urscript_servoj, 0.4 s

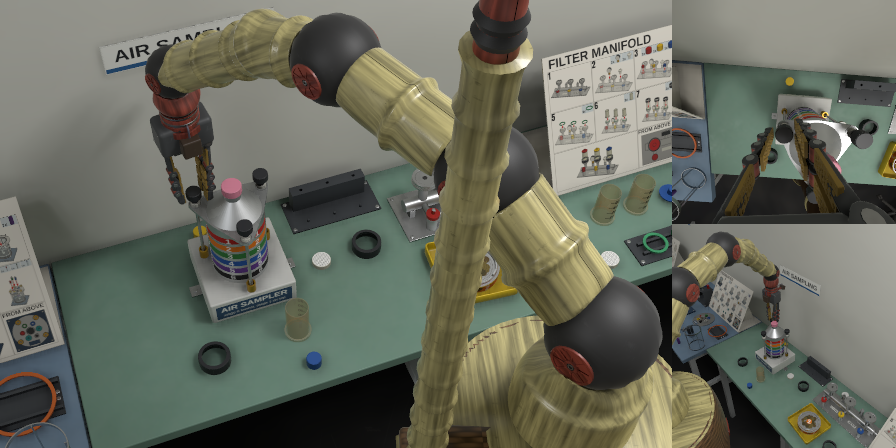R joints -46 55 18 57 0 50 -161, 562 551 257, 0 0 -100, 45 -89 0, 34. Torso joints 464. Base. Camera -508 321 1500, 62 -1 -78, -2 -100 1
servoj([-0.8020, 0.9617, 0.3055, 0.9897, 0.0024, 0.8722, -2.8041])
rq_move(190)
set_torso([0.464])
set_base([0.000, 0.000, 0.0000])

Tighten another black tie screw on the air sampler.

servoj([-0.8024, 0.9629, 0.3049, 0.9880, 0.0005, 0.8753, -2.9191])
rq_move(221)
